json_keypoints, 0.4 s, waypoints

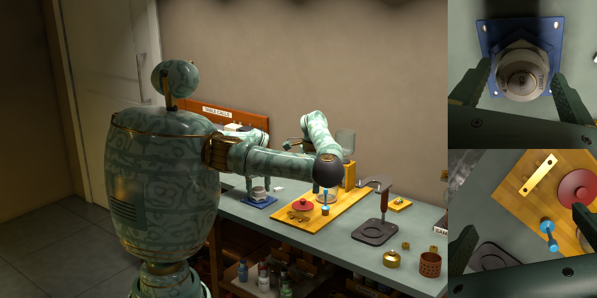R 369 -365 166, -6 4 -100, 62 78 0, 110. L 419 -112 44, 0 1 -100, 94 -34 0, 70. Base. Camera -1014 -1181 929, 71 61 -37, 64 -77 -5
{"right": {"points": [375.4, -370.5, 285.8, 328.2, -416.4, 166.3, 409.0, -314.5, 165.9]}, "left": {"points": [418.4, -113.0, 164.2, 460.9, -127.4, 44.1, 376.1, -97.2, 44.3]}, "base": [0.0, 0.0, 0.000]}

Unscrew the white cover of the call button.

{"right": {"points": [375.5, -370.3, 286.0, 328.3, -416.1, 166.4, 409.1, -314.3, 166.1]}, "left": {"points": [417.8, -113.0, 163.9, 441.4, -120.7, 43.8, 394.3, -103.9, 43.9]}, "base": [0.0, -0.1, 0.000]}
